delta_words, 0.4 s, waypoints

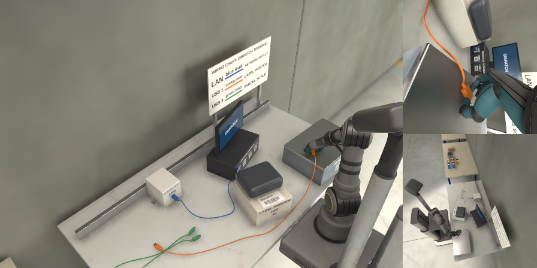R 451 1106 1179, -1 88 48, -100 0 -2, 6, tips 15 25 90, 16 50 92, 5 37 57. Base. Camera 1219, -3 64 77, 100 4 0

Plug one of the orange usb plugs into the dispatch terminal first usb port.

R left 17 up 35 near 12 tipaway 3 ccw 2 tipright 3 close 6t503524485i505479484m500500498 B500500500
